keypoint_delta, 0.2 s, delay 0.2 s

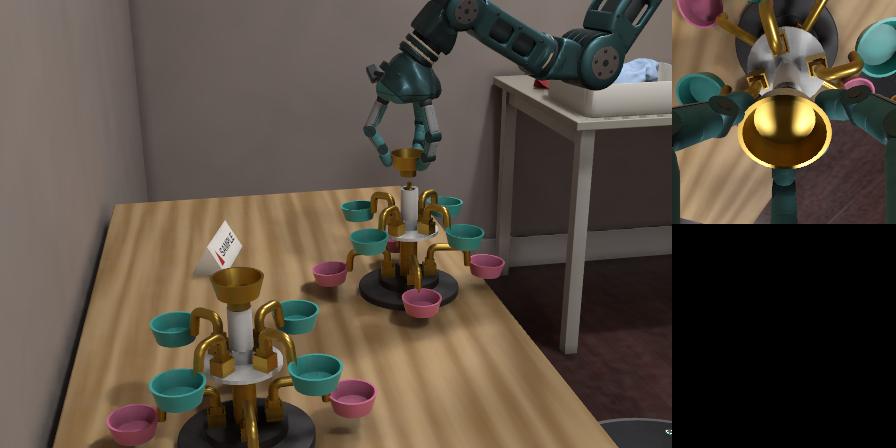R 106 369 1329, -1 100 -1, 100 1 8, 47, tips 0 -31 151, 28 16 152, -28 16 152. Base. Camera 598, -1 34 94, 100 2 0

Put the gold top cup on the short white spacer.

R501502501514500500485500497t500513495i482490492m518490492 B500500500
